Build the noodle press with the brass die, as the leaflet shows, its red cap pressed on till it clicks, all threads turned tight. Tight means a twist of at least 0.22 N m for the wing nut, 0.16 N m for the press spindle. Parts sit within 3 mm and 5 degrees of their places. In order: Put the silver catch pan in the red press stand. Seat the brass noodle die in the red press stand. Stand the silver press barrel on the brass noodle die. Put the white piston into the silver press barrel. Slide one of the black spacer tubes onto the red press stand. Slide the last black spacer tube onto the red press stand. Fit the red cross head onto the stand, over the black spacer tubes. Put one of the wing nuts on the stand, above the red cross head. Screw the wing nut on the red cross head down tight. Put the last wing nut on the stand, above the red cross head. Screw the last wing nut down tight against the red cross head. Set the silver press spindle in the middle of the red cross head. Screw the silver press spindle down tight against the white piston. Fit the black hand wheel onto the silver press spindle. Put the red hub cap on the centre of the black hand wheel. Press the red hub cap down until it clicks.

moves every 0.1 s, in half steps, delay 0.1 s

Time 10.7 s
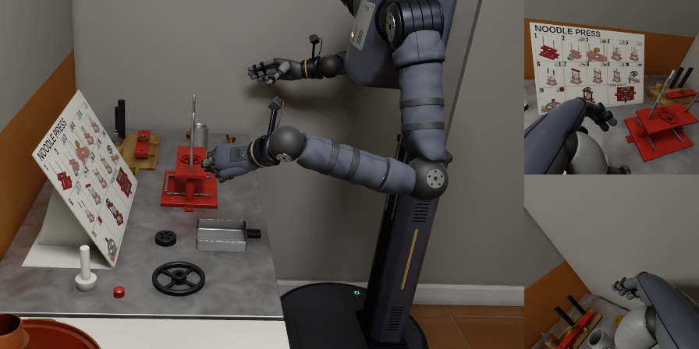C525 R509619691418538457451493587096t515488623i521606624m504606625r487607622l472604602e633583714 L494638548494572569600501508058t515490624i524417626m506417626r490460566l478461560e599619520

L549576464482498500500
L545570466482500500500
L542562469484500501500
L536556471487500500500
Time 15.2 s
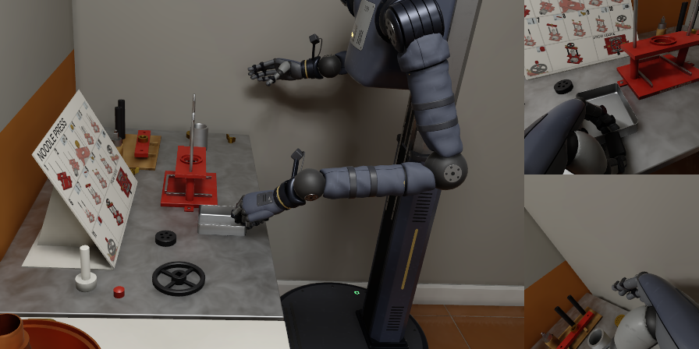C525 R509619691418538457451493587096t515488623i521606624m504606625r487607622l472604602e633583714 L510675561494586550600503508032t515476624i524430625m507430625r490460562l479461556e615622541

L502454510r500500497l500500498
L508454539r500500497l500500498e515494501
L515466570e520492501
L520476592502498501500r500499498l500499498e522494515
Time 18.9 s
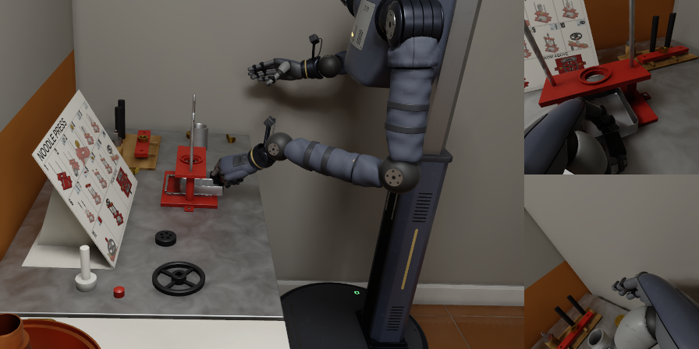C525 R509619691418539457451493587096t515488623i521606624m504606625r487607622l472604602e633583714 L492672606490586550599505511032t516476624i523429625m507430625r490457556l478458551e590628543

hold
hold
hold
L501500498501500498500t502477493i499513497m499511496
Lt501500500i500501500m500501500
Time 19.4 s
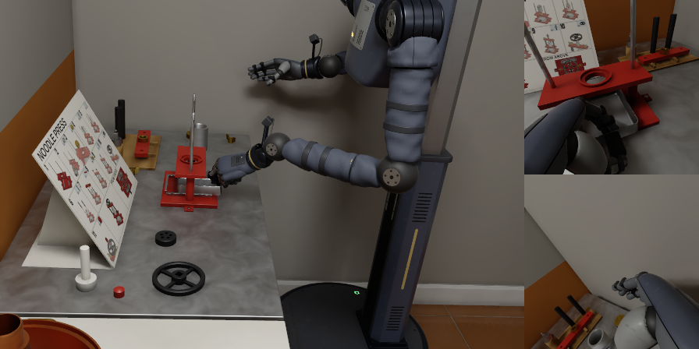C525 R509619691418538457451493587096t515488623i521606624m504606625r487607622l472604602e633583714 L491672606490586550599505511032t516476624i523429625m507430625r490457556l478458551e589628543

Lt500501500i500499500m500499500
Lt500502500i500497500m500497500
Lt500502500i500496500m500496500
Lt500506500i500494500m500495500r500501502l500501501
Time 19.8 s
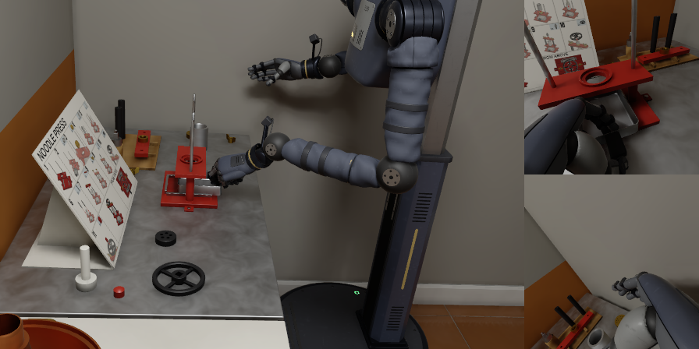C525 R509619691418538457451493587096t515488623i521606624m504606625r487607622l472604602e633583714 L491672606491586550599504511038t516479625i524427626m507427625r490457556l478458551e589628543

Lt499504500i500497500m500497500r501504503l501502505
Lt499502500i500501500m499500500r500501505l500501503
L502500501498500508500t499499500m500501500r500501504l501502505
L506496501498500523500m500501500r500499505l500500503
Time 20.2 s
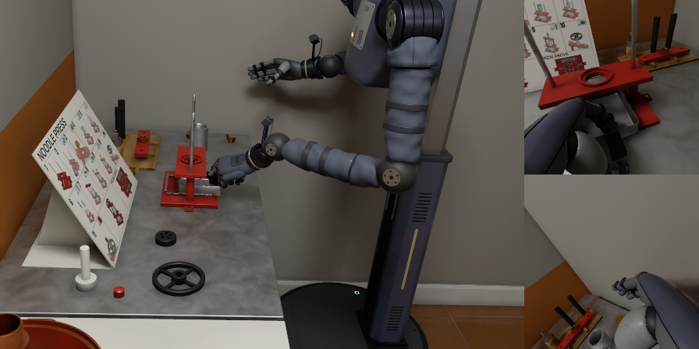C525 R509619691418539457451493587096t515488623i521606624m504606625r487607622l472604602e633583714 L491672606490586550599505511045t515483625i524424626m506424626r490459560l478459554e589628543

L508492502498500532500l500500502
L510490503496500536500t500499500r500500503l500500502
L508492502496500536500
L509494500496502536500r500500502
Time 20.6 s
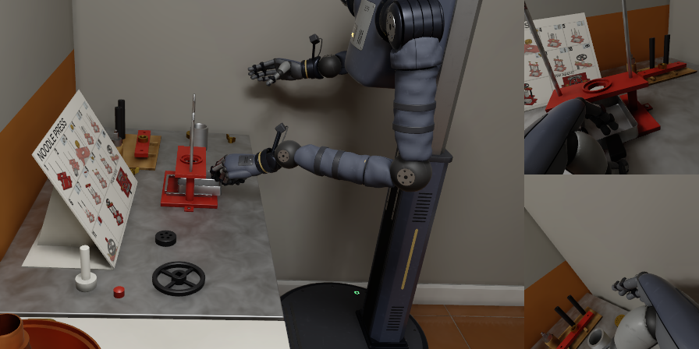C525 R509619691418538457451493587096t515488623i521606624m504606625r487607622l472604602e633583714 L492671606471583548595528510043t515482625i523425626m506424625r490459564l478460558e598627546

L509494500496502536500r500500501l501500501
L509494500496500536500
L502494501498500528500l501501501
L491498500498500517500
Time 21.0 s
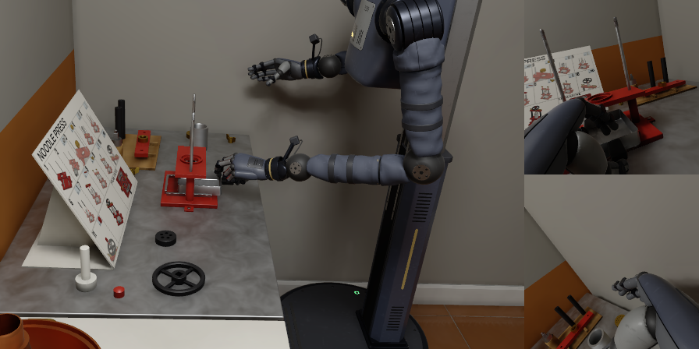C525 R509619691418538457451493587096t515488623i521606624m504606625r487607622l472604602e633583714 L493669606451574546585552508042t515482625i523425626m506425625r490459566l479460559e607626555

L479500497
L475498497501500503500
L473500496
L476500499
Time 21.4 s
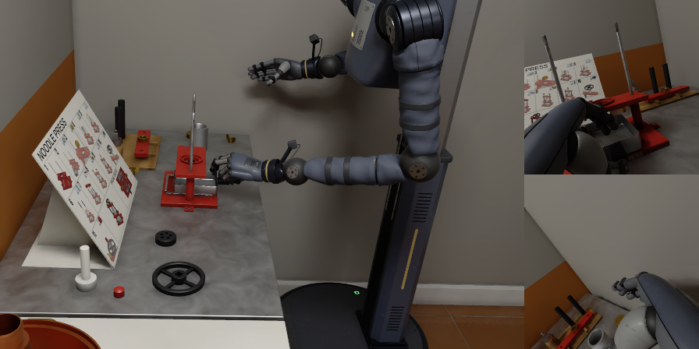C525 R509619691418539457451493587096t515488623i521606624m504606625r487607622l472604602e633583714 L488669606447571546582556508043t515482625i523425626m506425625r490459566l479461560e605626558

L482498500
L491500500
hold
Lt499499499
hold
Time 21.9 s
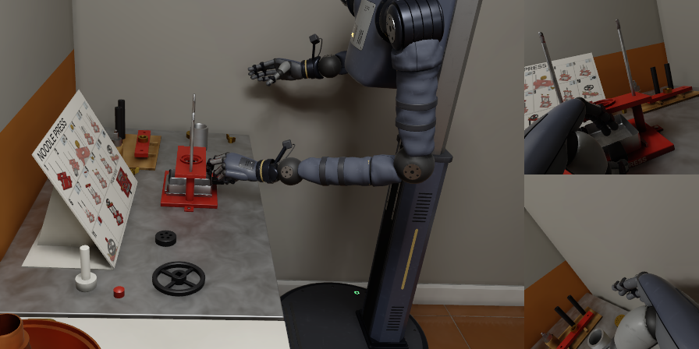C525 R509619691418538457451493587096t515488623i521606624m504606625r487607622l472604602e633583714 L486668606447571546582556508042t515482624i523425626m507426625r490459566l479461560e602627558

L512492499
L533480496m499498500
L544464484t500500501m500499500
L536446462
